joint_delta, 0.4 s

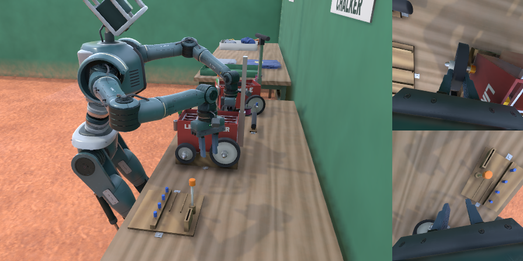R joints 77 68 -79 112 -100 91 104, 427 -330 942, 6 -6 -100, -87 -50 -2, 38. L joints 98 23 -118 76 -76 67 38, 543 135 887, 0 -1 -100, -18 -98 1, 24. Torso joints 398. Base. Camera 383 -1380 1459, 0 92 -38, 100 0 0

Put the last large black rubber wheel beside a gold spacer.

R500500500500500500500500 L498486504497503501511477 B500500500
